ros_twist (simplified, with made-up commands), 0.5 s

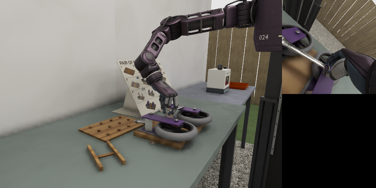R 457 -132 97, 0 0 -100, -49 87 0, 11, tips 12 27 104, 21 53 105, 5 49 105, -8 35 48, -18 35 43. Base. Camera 836 448 307, -41 -89 -21, -91 42 1

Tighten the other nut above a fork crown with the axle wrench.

twist: {linear: {x: 0.027, y: -0.036, z: 0.001}, angular: {x: 0.03, y: 0.01, z: -0.07}}
gripper: {position: 0.000}
thumb: {thumb_x: 0.002, thumb_y: -0.001, thumb_z: -0.001}
index: {index_x: 0.000, index_y: 0.000, index_z: 0.000}
middle: {middle_x: 0.001, middle_y: 0.003, middle_z: 0.000}
ring: {ring_x: 0.000, ring_y: 0.000, ring_z: 0.000}
little: {little_x: 0.000, little_y: 0.000, little_z: 0.000}
cmd_vel: {linear: {x: 0.000, y: 0.000}, angular: {z: 0.000}}
